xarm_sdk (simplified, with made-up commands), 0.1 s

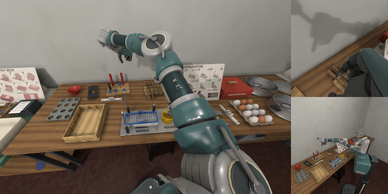R 756 -321 315, 34 -5 -94, -7 -100 3, 22, tips 15 21 125, 15 73 126, 6 43 74, -10 40 66, -21 39 60. Base. Head -35 45. Camera 121 -51 625, 58 -40 -71, -57 -82 0
arm.set_servo_cartesian([756.1, -320.7, 315.2, 178.2, -20.2, -3.4])
arm.set_gripper_position(195)
arm.move_thumb(14.7, 21.1, 124.6)
arm.move_index(14.7, 72.8, 125.9)
arm.move_middle(6.2, 43.4, 74.4)
arm.move_ring(-9.9, 40.1, 66.1)
arm.move_little(-21.1, 38.8, 59.7)
base.move(0.0, 0.0, 0.0)
head.move(-35.0, 45.1)

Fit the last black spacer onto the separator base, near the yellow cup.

arm.set_servo_cartesian([756.6, -322.0, 314.8, 178.3, -20.2, -3.5])
arm.set_gripper_position(198)
arm.move_thumb(14.8, 20.5, 124.6)
arm.move_index(14.5, 72.9, 125.8)
arm.move_middle(6.1, 43.6, 73.9)
arm.move_ring(-9.9, 40.2, 66.0)
arm.move_little(-21.3, 39.3, 59.3)
base.move(40.6, 40.3, -0.1)
